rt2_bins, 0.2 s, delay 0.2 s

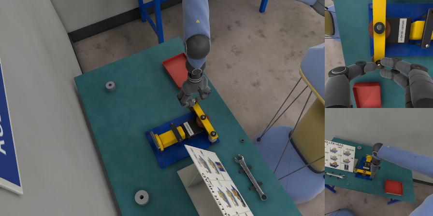R 625 -243 117, 0 0 -100, 100 0 0, 8, tips 0 -17 158, 15 13 160, -15 14 160. Base. Camera 909 352 1182, -11 -50 -86, -93 35 -8

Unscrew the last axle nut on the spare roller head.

0 128 128 128 128 128 194 252 128 129 128 128 129 127 128 129 127 128 128 128
